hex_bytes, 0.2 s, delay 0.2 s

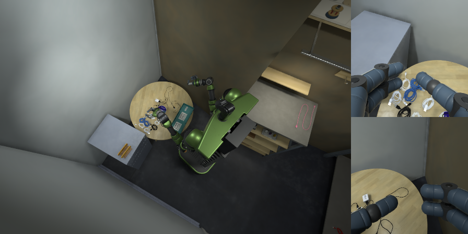R 166 1546 1018, -56 53 63, 75 0 66, 27, tips 0 -23 130, 12 21 130, -12 21 130. L -248 1527 624, -78 60 16, 20 0 98, 17, tips 0 17 145, 12 -16 147, -12 -16 147. Base. Camera 1984, 1 93 36, 100 -1 0

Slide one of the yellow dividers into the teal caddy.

7E5801812800800800C968008008008008008008008008007E57FF80E800800800DCD800800800800800800800800800800800800
